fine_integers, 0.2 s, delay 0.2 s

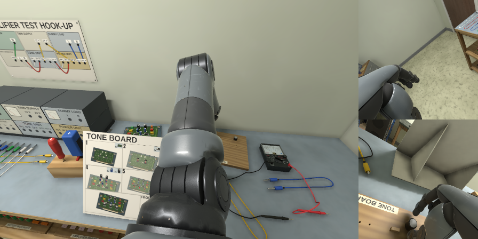R 74 -646 38, 1 5 -100, 46 89 5, 15, tips 17 24 124, 25 69 125, 6 44 75, -13 41 67. L 556 242 384, 0 0 -100, -100 0 0, 96, tips 17 13 122, 29 -106 123, 6 -107 125, -18 -107 121. Base. Head -83 35. Camera 61 -87 608, 10 -81 -58, -99 -12 0
7428,-64635,3794,-7398,-30466,-764,1538,1694,2429,12369,2548,6856,12486,560,4378,7485,-1313,4056,6677,55609,24157,38367,22215,-22208,-1,9600,1694,1270,12194,2906,-10599,12348,560,-10692,12459,-1799,-10702,12099,0,0,0,-14495,6188

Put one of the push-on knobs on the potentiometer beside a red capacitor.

7338,-64694,3152,-7407,-30470,-763,1262,1697,2812,12367,2549,6569,12487,560,4397,7430,-1323,4054,6607,55598,24166,38370,22214,-22208,2,9600,1694,1270,12194,2906,-10599,12348,560,-10692,12459,-1799,-10702,12099,-3,-5,-1,-14474,6190
